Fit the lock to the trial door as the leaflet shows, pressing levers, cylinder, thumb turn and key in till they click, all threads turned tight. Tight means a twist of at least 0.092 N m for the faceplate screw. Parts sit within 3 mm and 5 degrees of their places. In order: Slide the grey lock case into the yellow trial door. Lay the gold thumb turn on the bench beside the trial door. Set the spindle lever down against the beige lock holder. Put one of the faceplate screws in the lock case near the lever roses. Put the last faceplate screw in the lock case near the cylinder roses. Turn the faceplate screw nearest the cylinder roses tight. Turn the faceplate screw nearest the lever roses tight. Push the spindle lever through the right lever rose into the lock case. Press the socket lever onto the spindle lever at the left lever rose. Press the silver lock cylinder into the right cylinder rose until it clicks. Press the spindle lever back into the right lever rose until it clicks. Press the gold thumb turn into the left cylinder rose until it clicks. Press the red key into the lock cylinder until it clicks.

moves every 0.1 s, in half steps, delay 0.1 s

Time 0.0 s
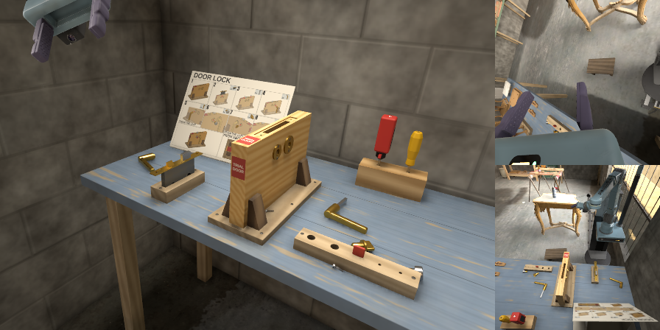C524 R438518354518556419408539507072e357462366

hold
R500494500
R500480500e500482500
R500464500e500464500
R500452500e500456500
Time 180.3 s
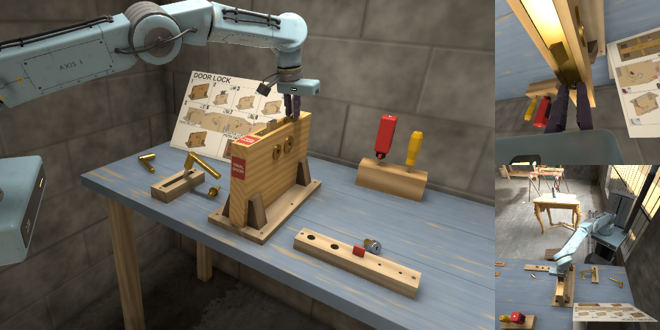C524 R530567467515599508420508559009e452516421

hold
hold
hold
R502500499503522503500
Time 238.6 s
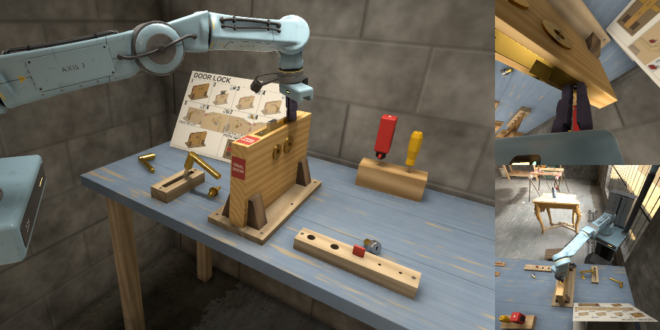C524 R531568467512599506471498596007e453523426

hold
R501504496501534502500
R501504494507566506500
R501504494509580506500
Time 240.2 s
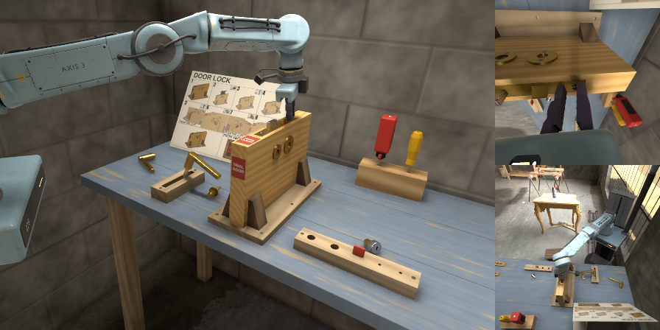C524 R531568467512599507531489594017e453524426

R501490502
R498476501e505522497
R492464500e499490498
R494474499e496478499
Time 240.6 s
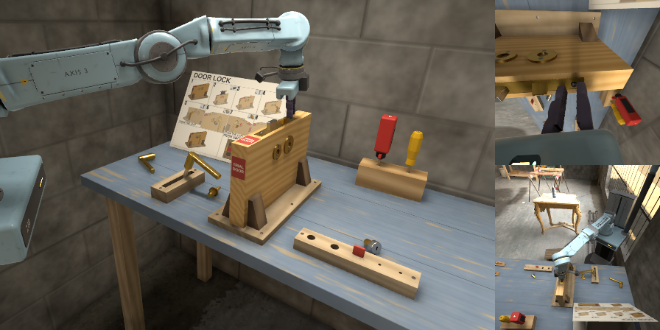C524 R530565468512599507531490594016e454528425

hold
hold
hold
hold
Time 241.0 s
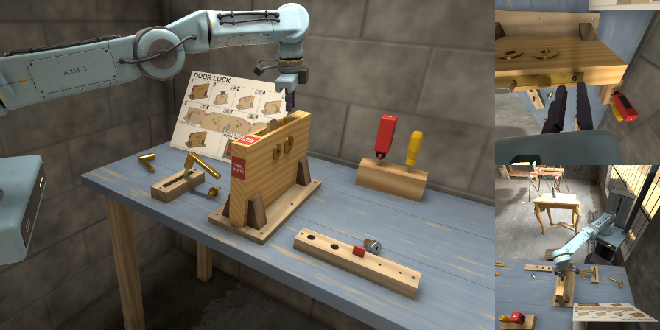C524 R530562467512599507532490594016e453525425

hold
R500492500504510499506e486452499
R498484500509520496500
R492478498512526495510
R486484497513528497500
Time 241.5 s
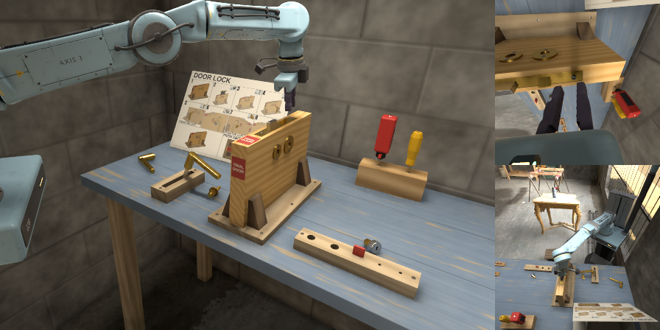C524 R530560467514598510540485590024e449511425

R481488495513530497506
R475488494515532498500
R471492493517532498505
R467498490517532498500
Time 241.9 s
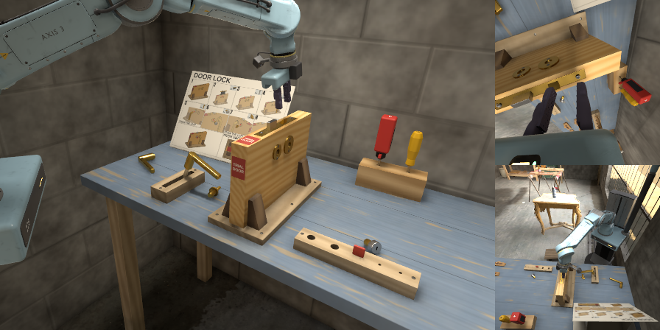C524 R525558466520597517559475576036e441494422

R462502489517532498500
R460506488516530500500
R458510488516530500500
R454514487518530500500
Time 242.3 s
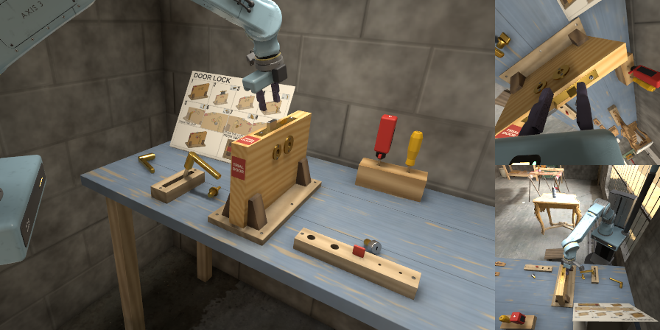C524 R518558464525594523573466559039e435484420

R452516486518530502500
R450520484518530502500
R448522485520530503500
R446522485520528503500
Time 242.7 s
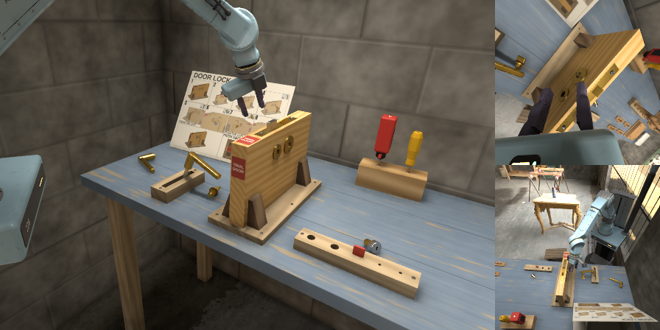C524 R508562461531590530584460535039e427475416

R446524485520528503500
R446526487519528505500
R446530487521528505500
R450530486521526505500
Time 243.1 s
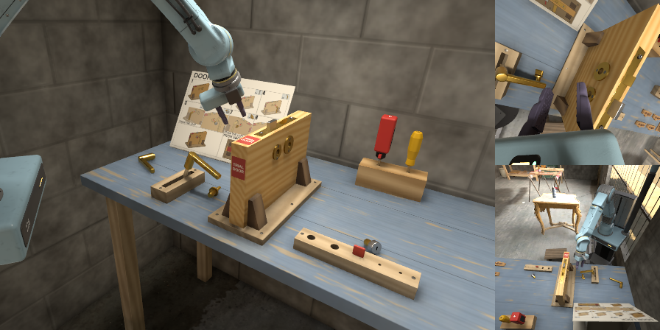C524 R496567458536586536590458509039e423469410

R454528487519522505500
R453528489519522505500
R453528489519522505500e544520422
R453530489521522505500
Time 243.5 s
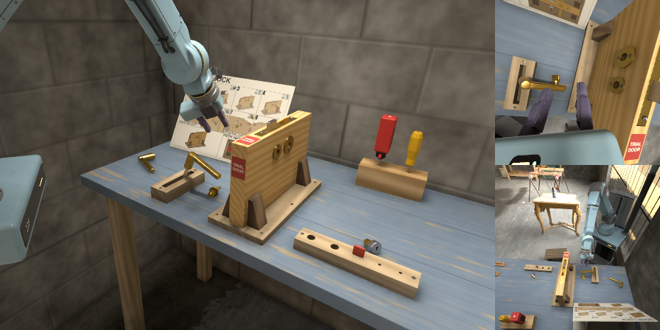C524 R485574455541581542591463483039e432470390

R450532494523524508500
R453534490525524508500
R455534491525524508500
R457534491525524508500
